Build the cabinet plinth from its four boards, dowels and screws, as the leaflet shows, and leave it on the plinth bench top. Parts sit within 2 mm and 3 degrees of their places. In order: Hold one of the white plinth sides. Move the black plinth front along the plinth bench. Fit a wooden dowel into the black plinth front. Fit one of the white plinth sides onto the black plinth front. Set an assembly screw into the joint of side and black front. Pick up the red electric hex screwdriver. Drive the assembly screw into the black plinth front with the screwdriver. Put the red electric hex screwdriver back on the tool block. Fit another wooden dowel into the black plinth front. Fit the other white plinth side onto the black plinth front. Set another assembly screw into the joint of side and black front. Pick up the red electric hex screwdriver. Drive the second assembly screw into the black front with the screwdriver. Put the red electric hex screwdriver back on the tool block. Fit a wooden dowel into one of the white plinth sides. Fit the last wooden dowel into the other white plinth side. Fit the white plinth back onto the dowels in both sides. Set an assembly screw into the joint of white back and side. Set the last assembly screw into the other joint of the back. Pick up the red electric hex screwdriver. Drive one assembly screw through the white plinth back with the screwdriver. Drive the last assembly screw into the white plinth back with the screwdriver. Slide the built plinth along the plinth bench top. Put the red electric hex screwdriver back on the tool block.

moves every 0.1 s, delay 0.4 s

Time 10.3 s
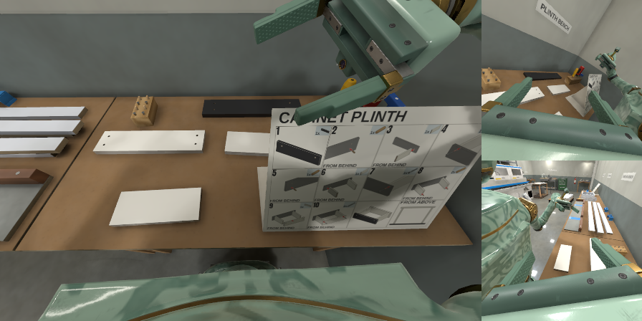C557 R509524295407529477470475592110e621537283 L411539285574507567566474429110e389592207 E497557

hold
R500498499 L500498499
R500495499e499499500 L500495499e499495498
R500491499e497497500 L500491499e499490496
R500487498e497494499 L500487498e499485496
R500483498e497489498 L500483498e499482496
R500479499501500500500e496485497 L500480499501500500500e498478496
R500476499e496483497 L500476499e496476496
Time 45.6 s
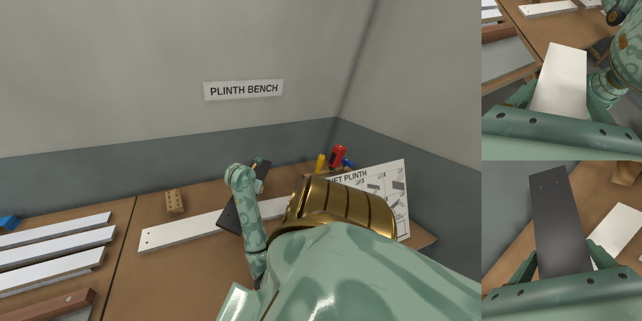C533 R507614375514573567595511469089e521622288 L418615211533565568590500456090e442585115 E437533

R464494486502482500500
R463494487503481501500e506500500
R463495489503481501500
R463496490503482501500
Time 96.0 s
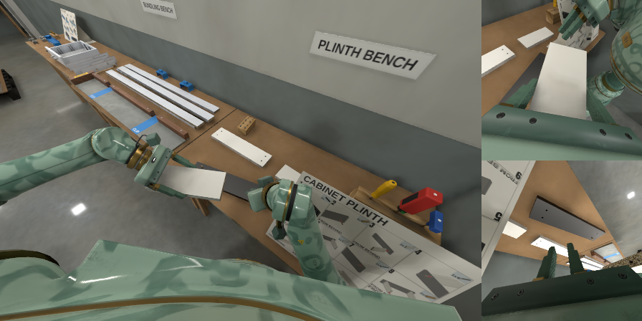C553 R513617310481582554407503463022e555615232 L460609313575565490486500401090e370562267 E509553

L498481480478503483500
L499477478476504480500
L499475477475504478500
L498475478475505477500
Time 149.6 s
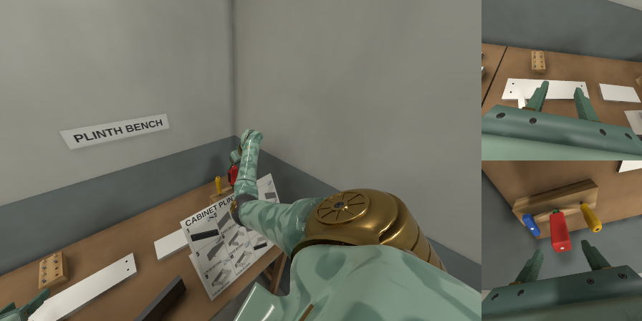C532 R494615421467585542421500438073e505593330 L371624286462557573588500547050e391575177 E447532

R494520510
R495519508
R495520506501500500500
R495519506
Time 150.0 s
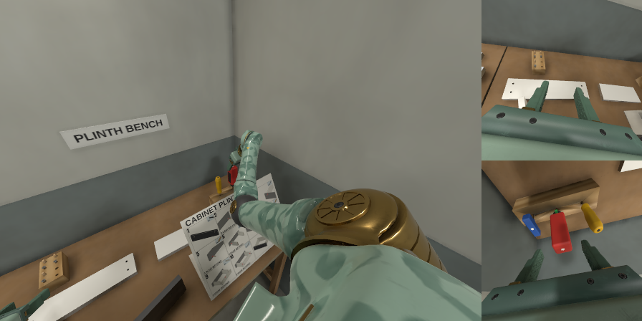C532 R492618423467585542422500438073e504592331 L371624286462557573588499547050e391575177 E447532

R495519505
R496519506
R496519506
R496518505
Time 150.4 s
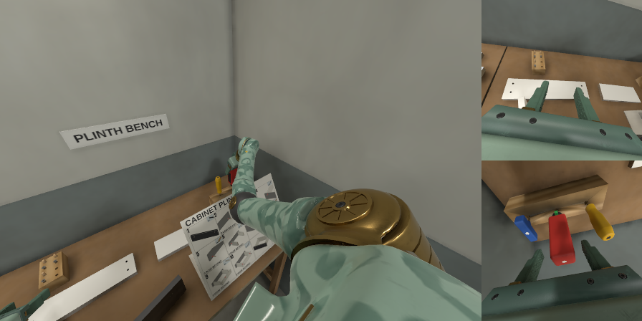C532 R490627426467584542422501437073e504591332 L371624286462557573588499547050e391575177 E447532

R497511502
hold
hold
R501499500
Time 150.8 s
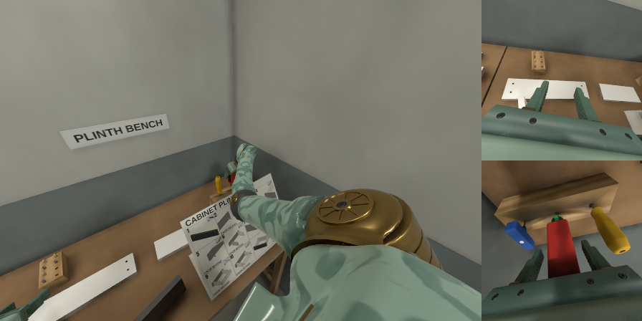C532 R488635429467584542422501437073e505589333 L371624286462557573588499547050e391575177 E447532

R501499500500500500460
R500499500500500500460
R500500500500500500460
R500500500500500500490
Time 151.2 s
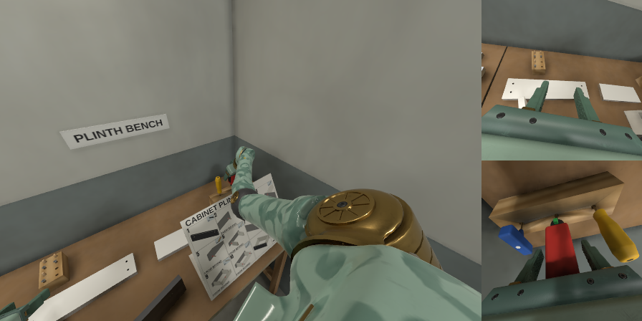C532 R487637429467584542422501437073e505589334 L371624286462557573588499547050e391575177 E447532

R501498500500500500490
R501490500500500500490e501501500
R500479500e500499500
R501473499
R501472499
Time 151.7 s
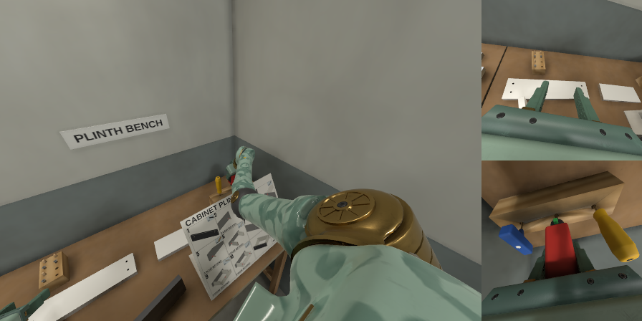C532 R487637430467584542422501437042e505589334 L371624286462557573588499547050e391575177 E447532

R500474499
R500474499
R500475499
R500476500
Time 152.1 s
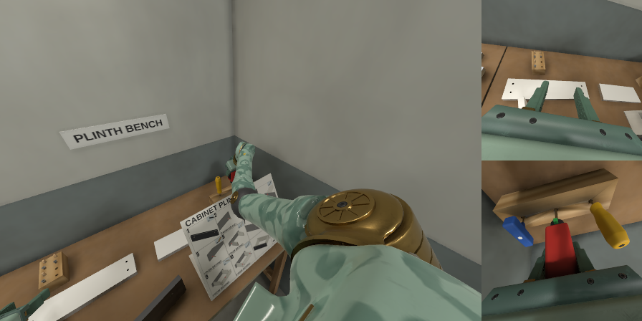C532 R488629429467584542422501437042e504588334 L371624286462557573588499547050e391575177 E447532

R501484500
hold
hold
hold
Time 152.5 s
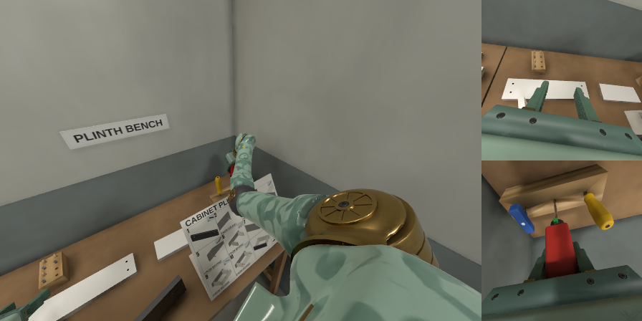C532 R487620429467584542422501437042e503587335 L371624286462557573588499547050e391575177 E447532

R502488497501498490500
R504477494501496480500e499496502
R504468492501495474500e499492505
R505464491501494470500
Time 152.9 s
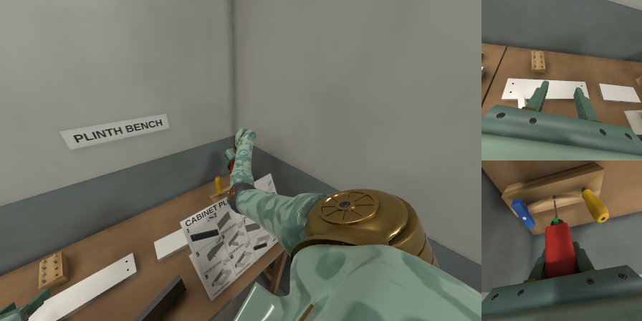C532 R487616429467584542422501437042e503585335 L371624286462557573588499547050e391575177 E447532

R506461491500494468500
R506460491499494467500
R506459491498494468500
R505458490497493468500
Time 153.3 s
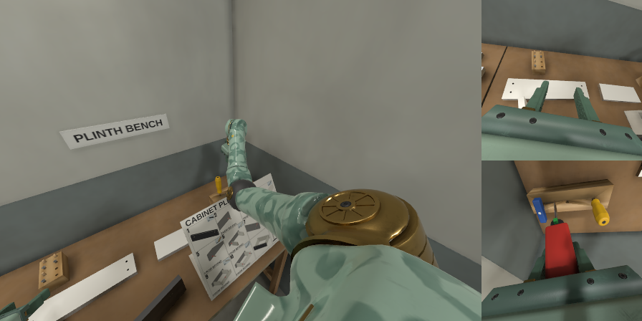C532 R489604426497591542433529432042e502582337 L371624286462557573588500547050e391575177 E447532

R505457489496494467500
R505457487495495467500
R504457485494495468500
R503457483493496468500
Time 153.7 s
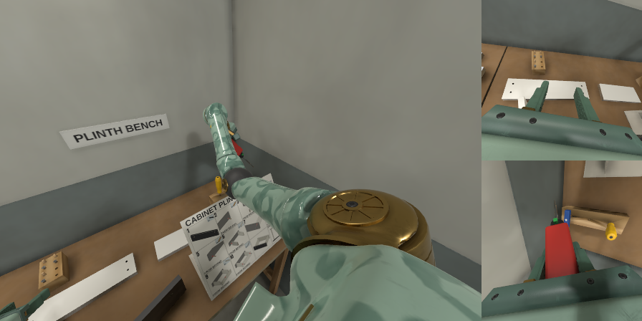C532 R492587422536584541460554426042e498572340 L371624286462557573588500547050e391575177 E447532

R502457481492497468500
R501459478492498468500
R500460475491499467500
R500463472491500467500
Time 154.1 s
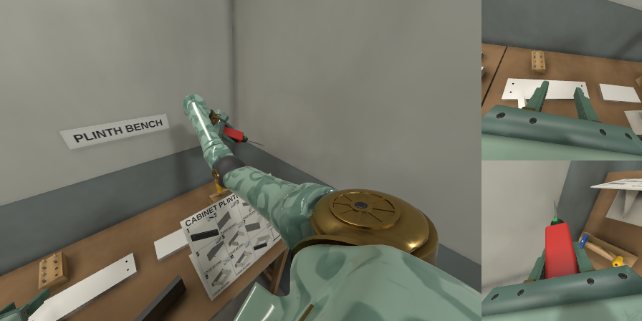C532 R493569416569561538493558419042e491563339 L371624286462557573588500547050e391575177 E447532

R499465468490502467500
R498468464490503467500
R496471462490505468500
R495475460491506468500
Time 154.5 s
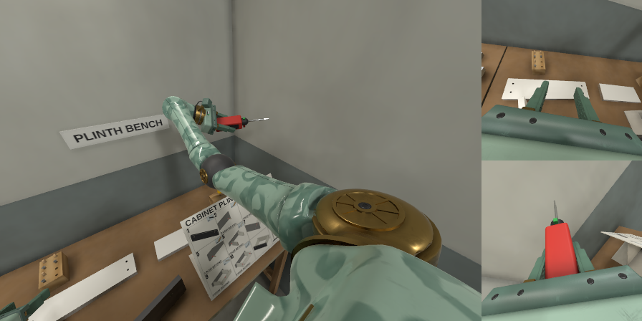C532 R493553406590527534520544412042e485563333 L371624286462557573588499547050e391575177 E447532

R494478458491508468500
R493481456491509468500
R492484455491511468500
R492486454492513469500
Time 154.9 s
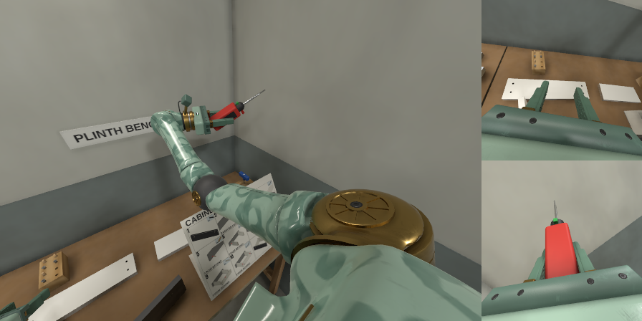C532 R492542393596493528529522407042e482572327 L371624286462557573588499547050e391575177 E447532

R490488453494514469500
R489491453495514470500e530538481
R489494452497516470500e534535481
R489495451498518471500e536532480
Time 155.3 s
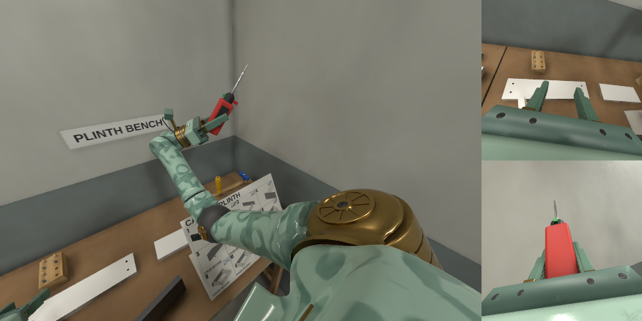C532 R488534374586452519520496402042e485589317 L371624286462557573588499547050e391575177 E447532

R488498451500518472500
R487502451502519472500
R486507451503520472500
R486511452505520473500
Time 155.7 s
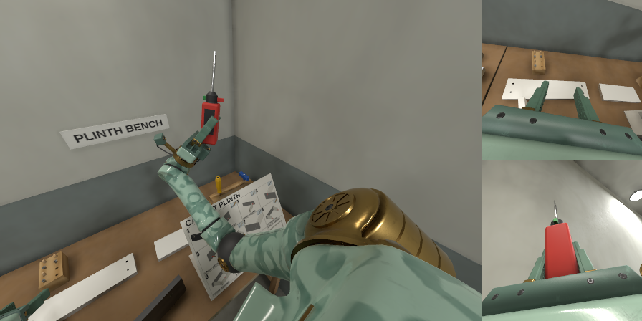C532 R483532354560420507494487401042e497606308 L371624286462557573588499547050e391575177 E447532

R486516453508520474500
R487521454510520475500
R487527457512520477500
R487532460514520477500
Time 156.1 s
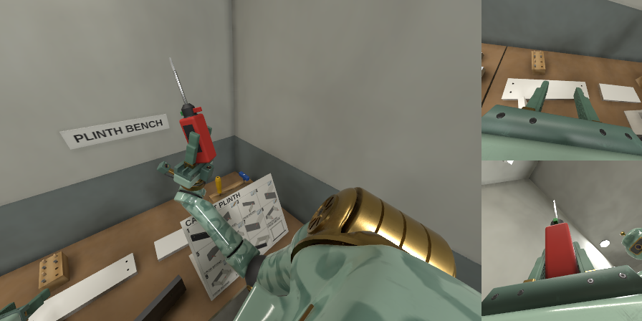C532 R477534333522403493463498407042e515617299 L371624286462557573588499547050e391575177 E447532

R488538465516519478500
R489543468519519478500
R490546473521518479500
R491549477522516481500
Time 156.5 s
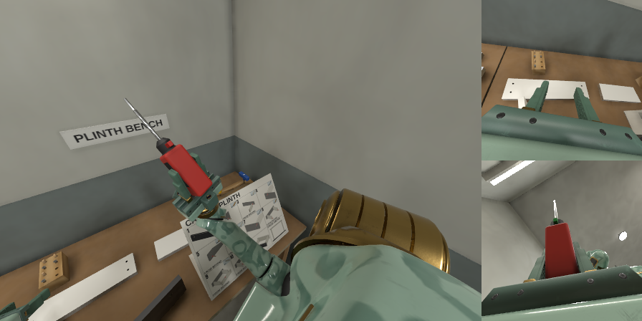C532 R471546312477406475441533427042e542622290 L371624286462557573588499547050e391575177 E447532

R492552480523514482500
R493554484525513482500
R495554486527512483500
R495555487528510484500
